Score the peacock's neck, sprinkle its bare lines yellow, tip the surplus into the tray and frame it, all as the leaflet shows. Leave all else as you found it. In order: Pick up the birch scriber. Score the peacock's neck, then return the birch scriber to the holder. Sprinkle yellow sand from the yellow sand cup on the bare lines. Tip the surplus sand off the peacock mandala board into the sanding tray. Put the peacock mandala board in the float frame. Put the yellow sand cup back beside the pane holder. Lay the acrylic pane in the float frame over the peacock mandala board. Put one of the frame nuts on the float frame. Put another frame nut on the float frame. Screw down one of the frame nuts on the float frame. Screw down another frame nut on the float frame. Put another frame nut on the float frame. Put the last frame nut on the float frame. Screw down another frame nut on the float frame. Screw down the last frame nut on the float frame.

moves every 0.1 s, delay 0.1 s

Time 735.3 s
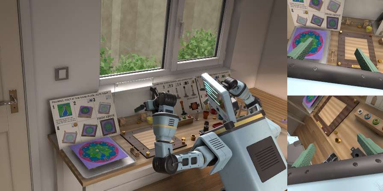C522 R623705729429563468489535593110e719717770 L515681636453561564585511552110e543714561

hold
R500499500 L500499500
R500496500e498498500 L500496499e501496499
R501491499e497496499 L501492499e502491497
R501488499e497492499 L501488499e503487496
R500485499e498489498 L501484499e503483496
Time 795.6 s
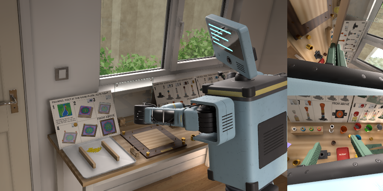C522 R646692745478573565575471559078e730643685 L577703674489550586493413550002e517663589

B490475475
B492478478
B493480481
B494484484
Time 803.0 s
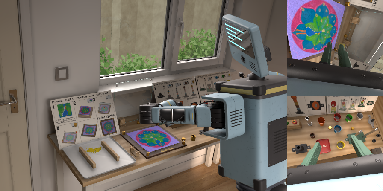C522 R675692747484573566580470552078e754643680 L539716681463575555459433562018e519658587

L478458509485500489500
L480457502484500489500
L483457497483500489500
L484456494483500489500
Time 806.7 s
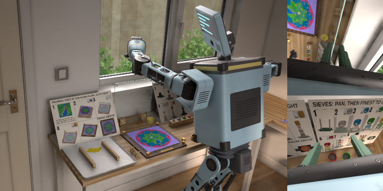C522 R654692822483573566580470553078e733642756 L498669752500600500444500583018e508629677

hold
hold
L502513501500500500518
L503526502
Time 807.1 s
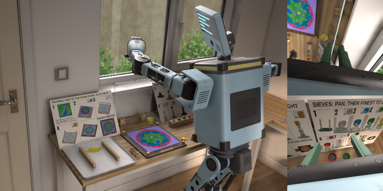C522 R654691822483573566580470552078e733642756 L498670752500600500444500583018e508630677

L503531501
L502525501
L501522501
L500519500
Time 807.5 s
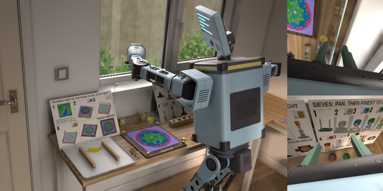C522 R654692822483573566580470553078e733642756 L499682753500600500444500583036e506636676

L500518500
L500516500
L500510500
L500503500
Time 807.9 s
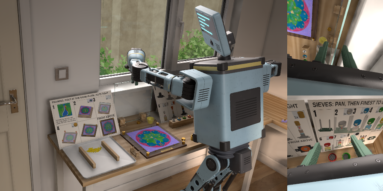C522 R654692822483573566580470553078e733642756 L499688753500600500444500583036e506640676

hold
hold
L500500500500500500464
hold
hold
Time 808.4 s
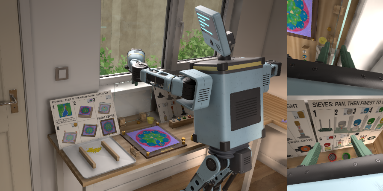C522 R654692822483573566580470552078e733642756 L499688753500600500444500583014e506640676

hold
hold
hold
hold
